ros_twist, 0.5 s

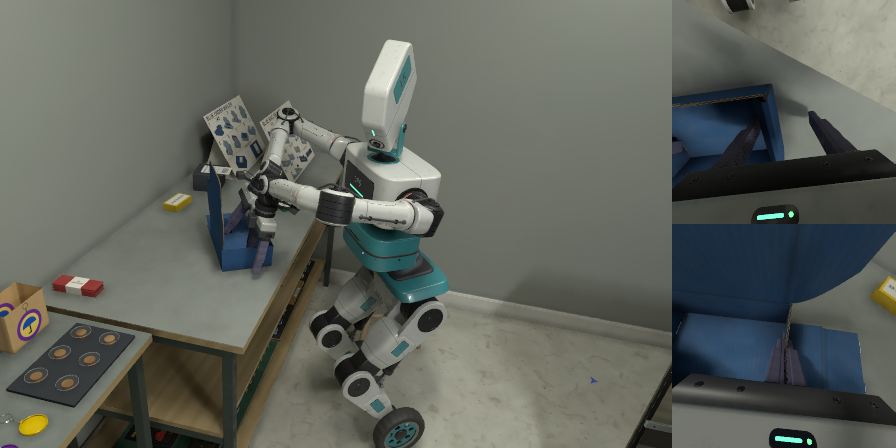R 508 -241 820, 57 -3 -82, -5 -100 0, 2. L 475 2 834, 20 -1 -98, 0 100 -1, 90. Base. Camera 789 1279 1663, -37 -81 -46, -92 37 9

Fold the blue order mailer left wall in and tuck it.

right_twist: {linear: {x: 0.000, y: 0.000, z: 0.000}, angular: {x: 0.00, y: 0.00, z: 0.00}}
right_gripper: {position: 0.000}
left_twist: {linear: {x: 0.000, y: -0.035, z: 0.008}, angular: {x: 0.00, y: 0.00, z: -0.01}}
left_gripper: {position: 0.027}
cmd_vel: {linear: {x: 0.000, y: 0.000}, angular: {z: 0.000}}
